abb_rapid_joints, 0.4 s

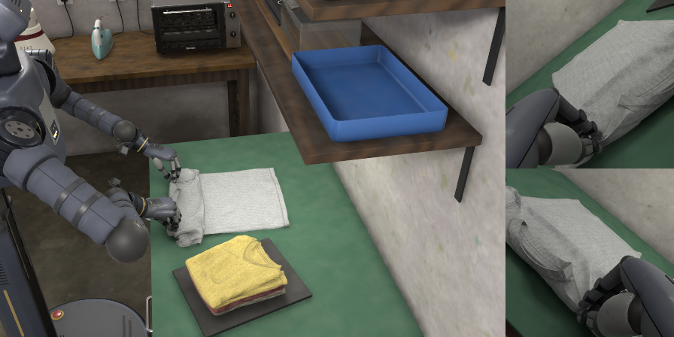R joints 56 37 -113 123 -13 -72 105, 389 -45 824, 21 16 -96, 94 24 24, 0, tips 14 39 125, 19 53 126, 3 52 126, -12 47 122, -27 49 109. L joints -4 53 -37 123 4 -39 51, 416 186 824, 20 -17 -96, -93 27 -24, 0, tips 16 -41 126, 22 -54 127, 4 -51 127, -13 -47 121, -28 -49 109. Torso joints 748. Base. Camera 387 -1309 1856, 17 81 -56, 98 -22 -2
T_ROB_R: MoveAbsJ [56.1,36.5,-113.5,123.5,-13.0,-72.2,104.7], vmax, fine, tool0;
T_ROB_R: g_MoveTo 0.0;
T_ROB_R: Set_thumb [14.4,38.8,125.3];
T_ROB_R: Set_index [19.5,53.3,126.3];
T_ROB_R: Set_middle [3.4,51.7,126.4];
T_ROB_R: Set_ring [-12.5,46.7,122.0];
T_ROB_R: Set_little [-27.3,48.7,109.4];
T_ROB_L: MoveAbsJ [-4.0,52.9,-37.1,122.9,4.1,-39.2,50.8], vmax, fine, tool0;
T_ROB_L: g_MoveTo 0.0;
T_ROB_L: Set_thumb [16.1,-41.0,125.8];
T_ROB_L: Set_index [21.7,-54.5,126.8];
T_ROB_L: Set_middle [4.2,-51.3,126.7];
T_ROB_L: Set_ring [-12.8,-47.2,121.3];
T_ROB_L: Set_little [-27.8,-48.7,109.1];
Set_torso [747.8];
Set_base [0.0,0.0,0.0];

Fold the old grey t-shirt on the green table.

T_ROB_R: MoveAbsJ [58.1,36.6,-112.7,123.5,-6.7,-70.2,102.3], vmax, fine, tool0;
T_ROB_R: g_MoveTo 17.7;
T_ROB_R: Set_thumb [14.7,27.9,124.3];
T_ROB_R: Set_index [20.9,65.4,126.5];
T_ROB_R: Set_middle [3.7,66.3,126.1];
T_ROB_R: Set_ring [-12.6,64.5,121.9];
T_ROB_R: Set_little [-28.2,64.5,109.6];
T_ROB_L: MoveAbsJ [0.1,53.6,-39.5,123.1,10.1,-43.7,48.6], vmax, fine, tool0;
T_ROB_L: g_MoveTo 15.8;
T_ROB_L: Set_thumb [14.8,-27.4,124.6];
T_ROB_L: Set_index [21.1,-65.2,125.8];
T_ROB_L: Set_middle [3.9,-60.2,124.6];
T_ROB_L: Set_ring [-12.8,-66.0,121.4];
T_ROB_L: Set_little [-28.0,-66.4,109.3];
Set_base [0.1,0.0,0.0];
